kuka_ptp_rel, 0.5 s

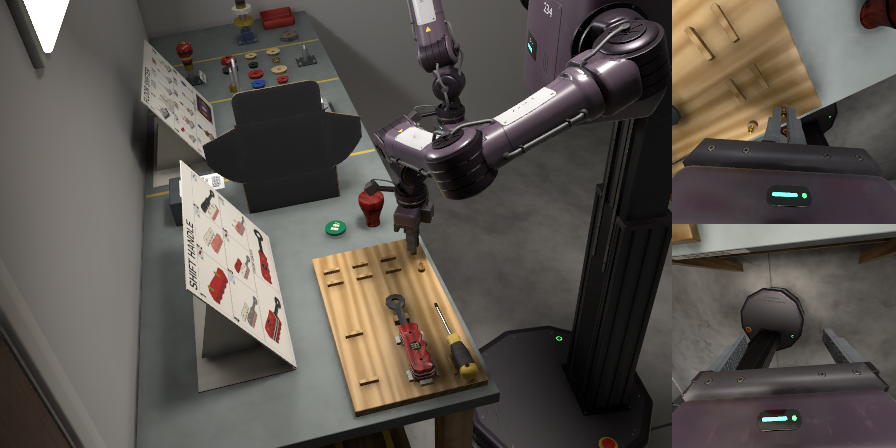R joints -66 147 7 134 -10 -18 146, 253 -209 933, 0 18 -98, 17 -97 -17, 110. L joints 70 15 -105 90 -70 -19 137, 391 17 896, 0 0 -100, -45 -89 0, 8. Torso joints 880. Base. Camera 553 1126 1851, 0 -79 -62, -99 8 -10

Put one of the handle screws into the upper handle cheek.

L: PTP_REL {A1 0.76, A2 0.45, A3 0.70, A4 1.24, A5 -1.17, A6 0.35, A7 0.83}
L: GRIP(0.4)
